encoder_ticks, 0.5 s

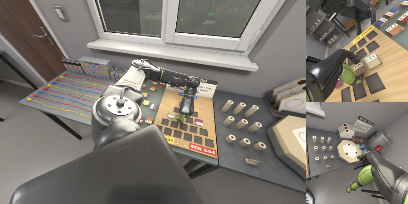R joints 129 40 -84 101 -87 97 -119, 447 -145 478, 0 0 -100, 100 0 0, 96, tips 15 -12 123, 21 106 124, 4 106 125, -13 107 122, -28 104 102. L joints 67 60 -86 83 -64 87 64, 383 318 34, -1 -1 -100, 69 72 -1, 47, tips 14 -15 124, 24 -77 125, 7 -78 126, -10 -42 56, -22 -42 51. Torso joints 389. Base. Head 63 49. Camera 59 70 595, 30 59 -75, 89 -46 0
3517,2500,1093,3195,1059,3151,698,96,15,-12,123,21,106,124,4,106,125,-13,107,122,-28,104,102,2808,2726,1071,2992,1314,3043,2780,47,14,-15,124,24,-77,125,7,-78,126,-10,-42,56,-22,-42,51,389,0,0,2048,2759,2602

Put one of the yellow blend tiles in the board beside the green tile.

3518,2500,1093,3196,1060,3152,699,96,15,-12,123,21,106,124,4,106,125,-13,107,122,-28,104,102,2791,2899,1099,3111,1371,2963,2895,48,15,-15,124,24,-78,125,7,-77,126,-10,-41,62,-21,-39,58,389,0,0,2048,2757,2602
